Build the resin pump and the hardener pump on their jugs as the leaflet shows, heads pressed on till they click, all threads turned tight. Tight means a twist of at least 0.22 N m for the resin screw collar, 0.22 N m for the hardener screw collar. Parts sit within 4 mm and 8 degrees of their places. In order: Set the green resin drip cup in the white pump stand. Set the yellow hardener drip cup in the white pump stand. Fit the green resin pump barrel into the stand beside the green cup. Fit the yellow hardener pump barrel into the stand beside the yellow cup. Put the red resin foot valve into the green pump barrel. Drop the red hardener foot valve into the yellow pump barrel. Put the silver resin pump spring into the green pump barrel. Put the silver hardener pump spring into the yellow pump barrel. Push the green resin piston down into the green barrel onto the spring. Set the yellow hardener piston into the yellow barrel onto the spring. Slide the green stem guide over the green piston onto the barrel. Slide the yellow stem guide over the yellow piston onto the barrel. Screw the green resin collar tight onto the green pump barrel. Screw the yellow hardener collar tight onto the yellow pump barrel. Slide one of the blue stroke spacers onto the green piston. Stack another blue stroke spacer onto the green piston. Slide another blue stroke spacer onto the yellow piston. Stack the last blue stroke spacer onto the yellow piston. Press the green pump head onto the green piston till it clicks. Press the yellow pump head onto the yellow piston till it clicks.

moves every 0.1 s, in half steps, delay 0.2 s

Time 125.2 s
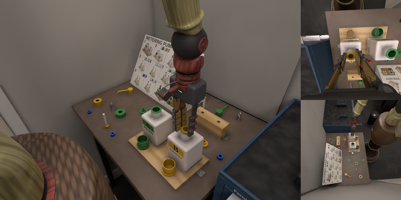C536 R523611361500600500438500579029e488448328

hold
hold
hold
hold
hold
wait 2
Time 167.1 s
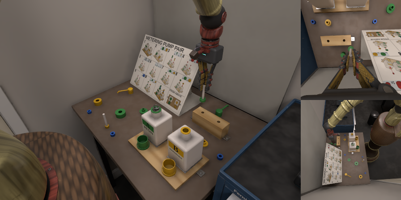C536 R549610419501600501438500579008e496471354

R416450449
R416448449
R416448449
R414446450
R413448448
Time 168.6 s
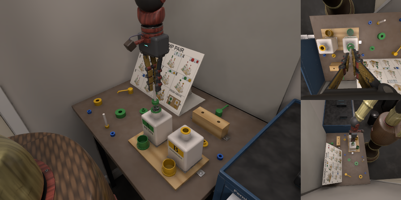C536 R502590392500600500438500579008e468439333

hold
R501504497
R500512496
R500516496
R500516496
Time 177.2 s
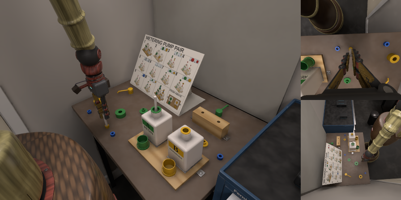C536 R444634411500600500438500579008e442469366

R542428450
R560434434
R570444427
R577452428
R578456429
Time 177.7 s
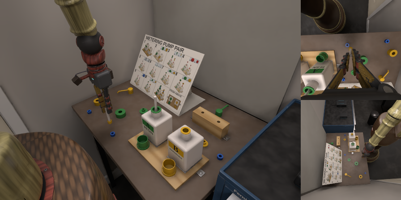C536 R455618400499600501438499579008e448454353

R582456432
R585456432
R587456436
R589456439
R591456443
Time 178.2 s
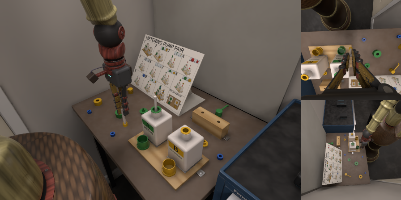C536 R476608383499600501438499579008e460444339

R595454448
R595456452
R597456455
R598456457
R601456462
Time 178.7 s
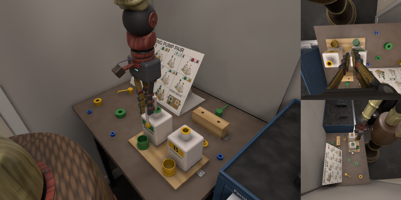C536 R499597371499600500438499579008e469438326

R600460463
R594468469
R572486479
R546502487
R519508493
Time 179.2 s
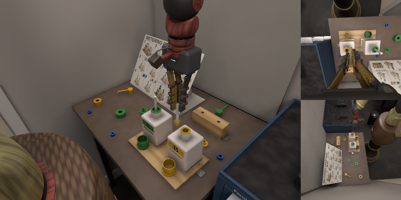C536 R522590363499600500438499579008e477436319

R505502497501500497500
hold
hold
hold
R503512498
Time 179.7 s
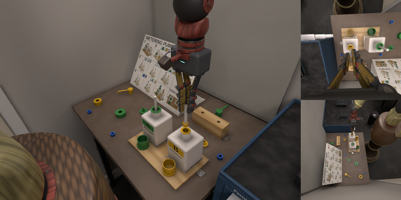C536 R524591362500600500438500579008e479437319

R502524499
R502528499
R499520498
R498516497
R497512495
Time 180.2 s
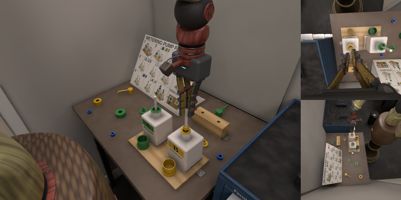C536 R525596363500600500438500579008e481440322

R498506497
hold
hold
hold
R500508496
R500518496
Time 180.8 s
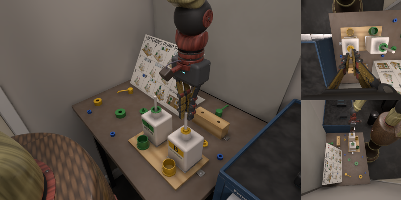C536 R525598362500600500438500579008e482441323

R500524496
R499526498
R498528497
R498526497
R497524495
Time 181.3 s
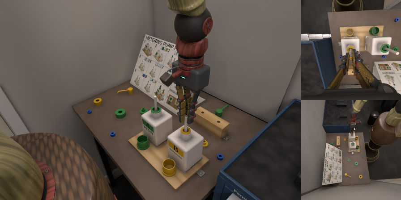C536 R525603363500600500438500579008e485444325

hold
hold
R498510494
R497500495502500499518
R497498495
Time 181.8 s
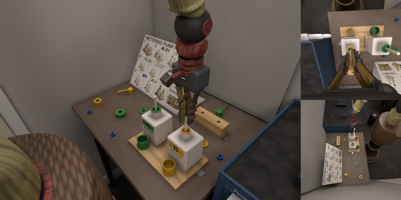C536 R525603363500600500438500579008e485444325

R497498495
hold
hold
hold
hold
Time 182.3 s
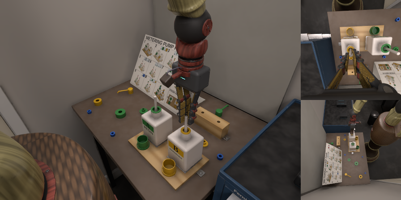C536 R525603363500600500438500579019e484444325

hold
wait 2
R500478496
R500458500500500500510
R501444513
R501450532
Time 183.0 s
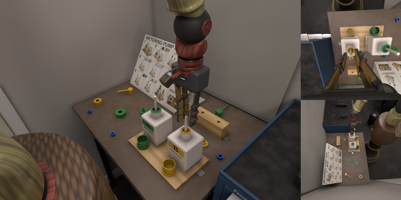C536 R525601362501600500438500579026e483441323

R502480563
R501514592
R495542605
R489550603
R480554595
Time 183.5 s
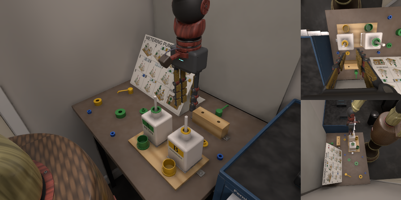C536 R525596377501600500438501579036e482445332

R473554593503500501500
R465554588
R458556588
R451558583
R443558578
